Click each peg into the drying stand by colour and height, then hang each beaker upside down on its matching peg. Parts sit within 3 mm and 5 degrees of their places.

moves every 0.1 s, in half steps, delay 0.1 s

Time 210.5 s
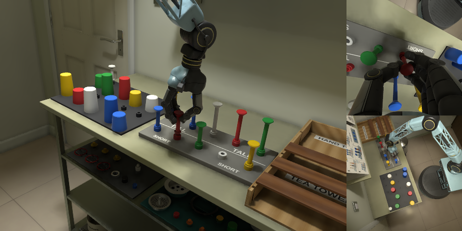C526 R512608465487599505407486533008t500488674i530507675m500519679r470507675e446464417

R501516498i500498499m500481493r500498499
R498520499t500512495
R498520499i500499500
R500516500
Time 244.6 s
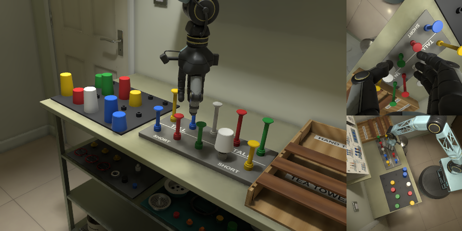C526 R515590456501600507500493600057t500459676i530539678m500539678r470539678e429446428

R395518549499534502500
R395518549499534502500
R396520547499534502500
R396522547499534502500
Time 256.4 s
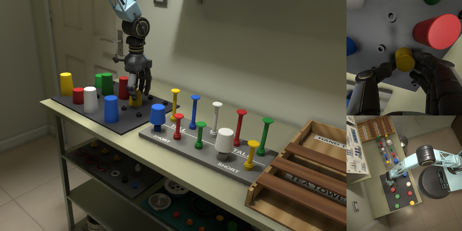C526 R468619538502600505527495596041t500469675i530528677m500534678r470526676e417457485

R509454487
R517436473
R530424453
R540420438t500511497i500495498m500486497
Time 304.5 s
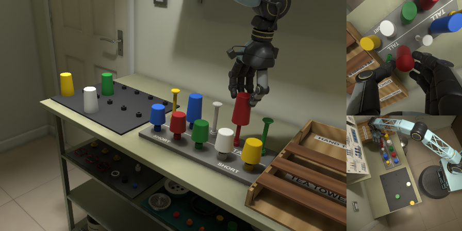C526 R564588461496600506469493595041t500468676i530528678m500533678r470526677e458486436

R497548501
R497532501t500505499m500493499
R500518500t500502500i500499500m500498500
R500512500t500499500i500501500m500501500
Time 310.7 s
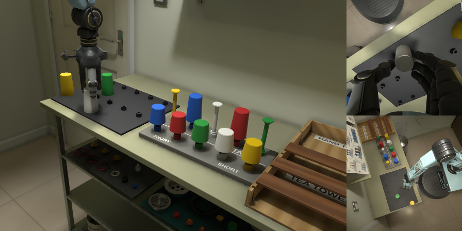C526 R425610519498600505468495595043t500465676i530531678m500532678r470530678e398437474

Rt500508498i500497499m500495499r500496499
Rt500514496i500495498m500492498r500494498
R500498500t500514495i500494498r500494498
R500488500t500514496i500493499m500488497r500494499e487494499
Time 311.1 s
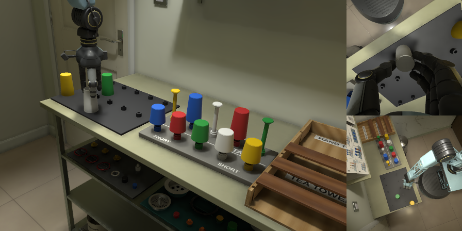C526 R425610519498600505468495595040t500469675i530528677m500533678r470525676e398437474

R503476499t500512497i500494499m500486497
R513454494t500509498i500495499m500487497r500499500
R532436487t500506499i500497500m500489498r500502501
R555426478
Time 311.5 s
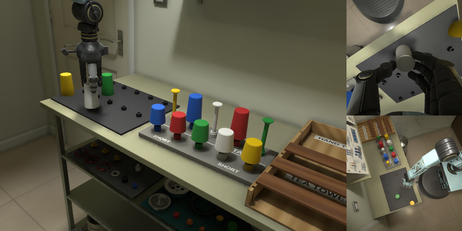C526 R428601518498600505468495595040t500469675i530528677m500533678r470522676e393432468

R574428470500502500500t500506499i500498500m500490498r500502501
R591436466
R598442463500504500500m500492498
R600450463t500506498m500493498r500501500
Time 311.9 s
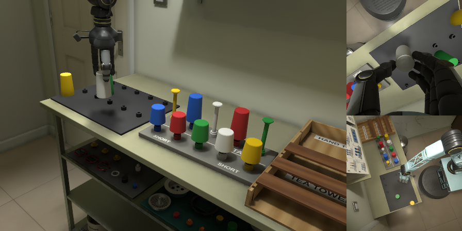C526 R445588511498600505469494595041t500468676i530528678m500533679r470524677e394429457

R603454462498504499500t500505499i500499500r500502500
R606460461498504499500
R606464461500504500500m500492498
R605468459500506500500
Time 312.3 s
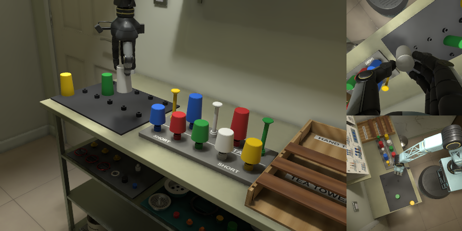C526 R467579503498600505472495596041t500468676i530528678m500533678r470526677e399430452

R605470459t500506498i500498499m500491498r500499500
R607474460498504499500
R610476459498506499500t500507498
R610480459500506500500i500498500r500499500
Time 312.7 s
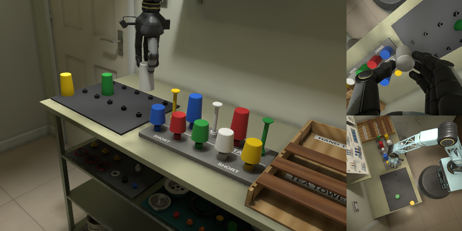C526 R486574496498600505475495597041t500468676i530527677m500532678r470525677e406433449

R608480458500504500500t500508498i500497499m500490498
R608482458501504498500
R610484459499506497500e554538497
R610490459i500498500m500491498e558544499
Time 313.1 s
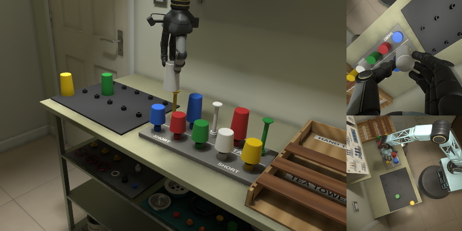C526 R512569486498600505479495598040t500468676i530527677m500532678r470524677e420441447

R612494460500504500500
R609500461501504498500
R603506462501504498500
R587512468t500507498
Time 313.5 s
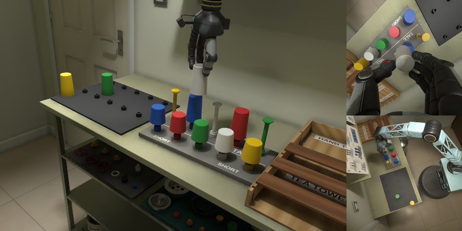C526 R532569479498600505481495598040t500468676i530527678m500532678r470524677e430450446

R571516475499502497500t500507499
R549514484t500506499
R527508491
R512504496m500492498
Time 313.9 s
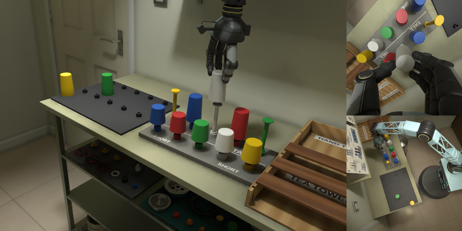C526 R545572474499600505482495598041t500468676i530527678m500532678r470524677e441461444

Ri500499500r500501500
Rt500505499
hold
hold
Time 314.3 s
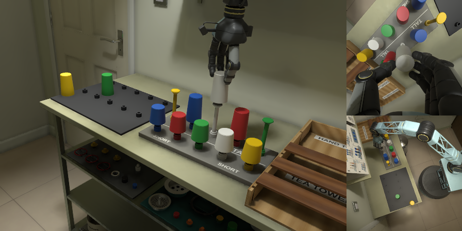C526 R546572474499600505482495598041t500467676i530527678m500532678r470525677e442462444

Rm500493499
hold
hold
R501508498500500504500
R501520498500500507500
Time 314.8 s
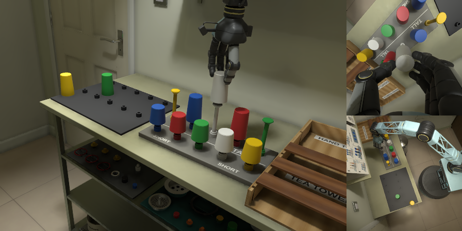C526 R546572474499600505482495598041t500467676i530527678m500532679r470525677e442462444

R501542498
R501556498
R498562499t500504499
R500564500r500501500
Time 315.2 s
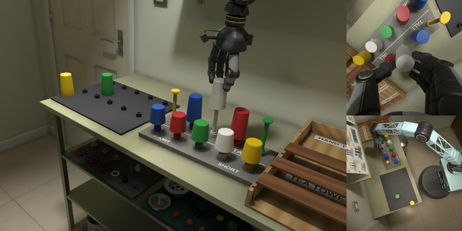C526 R546580474496600505482494598041t500467676i530527678m500532679r470525677e445466444

R499564502
R497562501
R497548501
R500532500m500494499
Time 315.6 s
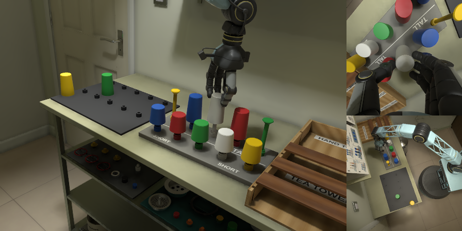C526 R546594474496600505482495598041t500467676i530527678m500532679r470526677e449473445

R500520500t500501500i500499500m500498500
R500512500t500499500i500501500m500501500
R500504500r500501500
Rt500499500i500502500m500501500r500502500
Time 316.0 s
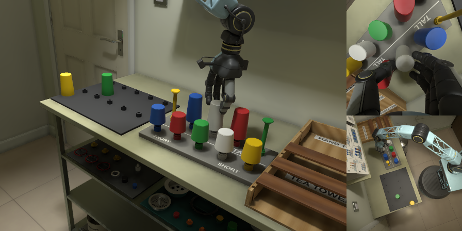C526 R546598474496600505482494598043t500467676i530528678m500533679r470526677e450474445

Rt500499500m500501500r500502500
Rt500496500i500503500m500503500r500504500
Rt500493499i500508500m500506499r500509500
Rt500493499i500509500m500506499r500510500
R500500500t500495500m500503500r500508501
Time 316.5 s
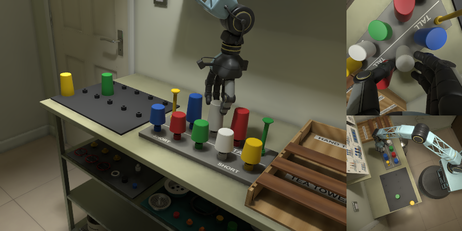C526 R546598474496600505482494598054t500461676i530535678m500539678r470535677e450474445

Ri500504500m500501500
R500498500
R500488500r500501500
R497474501
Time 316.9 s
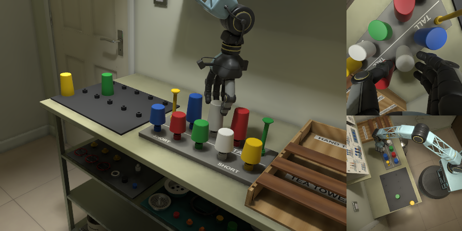C526 R546598474496600505482494598058t500458676i530539678m500540678r470539678e450474445

R495456504
R486446510
R469446525
R450452541
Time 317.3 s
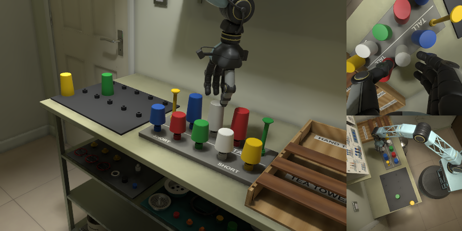C526 R543588476497600505482494598058t500458676i530539678m500540678r470539678e445467445

R430464557
R416478567e447446535
R411492571500500500500
R410498573
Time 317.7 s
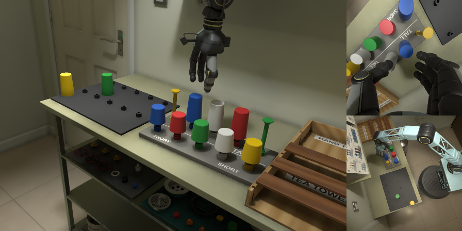C526 R527583489497600505482494598058t500458676i530539678m500540678r470539678e435456451

R411506571
R411510571
R413516572500498500500
R413518572
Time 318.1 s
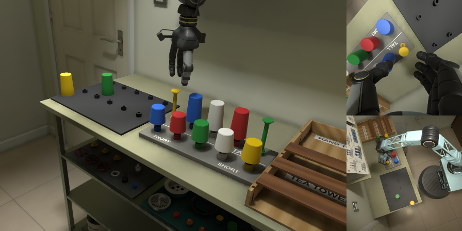C526 R509585504497600505482495598058t500458676i530539678m500540678r470539678e426449458

R412522569
R412522569
R412522569500500500500
R411520571
